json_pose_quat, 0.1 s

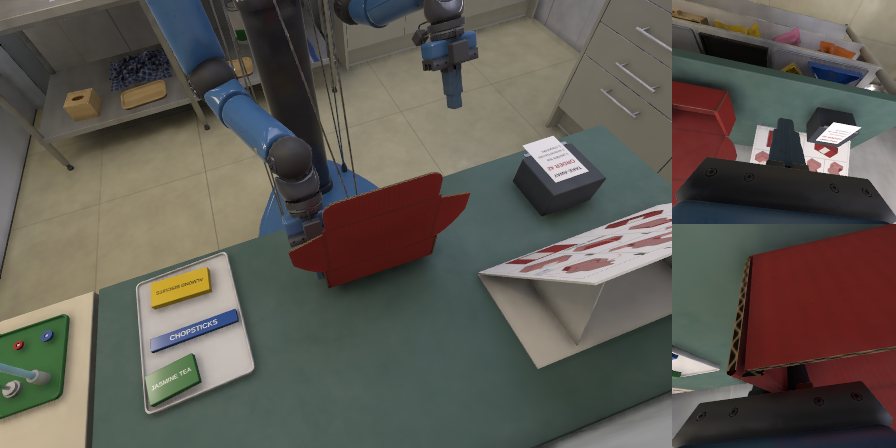R 596 -95 872, 59 -1 -81, 1 100 -1, 13. L 392 271 993, 50 0 -86, -1 100 0, 0. Base. Camera 931 -119 1514, -55 10 -83, 32 94 -10
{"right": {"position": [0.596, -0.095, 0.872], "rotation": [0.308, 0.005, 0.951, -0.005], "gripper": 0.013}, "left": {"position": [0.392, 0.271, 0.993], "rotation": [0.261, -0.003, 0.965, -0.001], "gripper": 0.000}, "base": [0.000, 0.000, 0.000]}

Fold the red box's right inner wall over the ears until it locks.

{"right": {"position": [0.608, -0.094, 0.861], "rotation": [0.310, 0.005, 0.951, -0.003], "gripper": 0.004}, "left": {"position": [0.391, 0.271, 0.993]}}
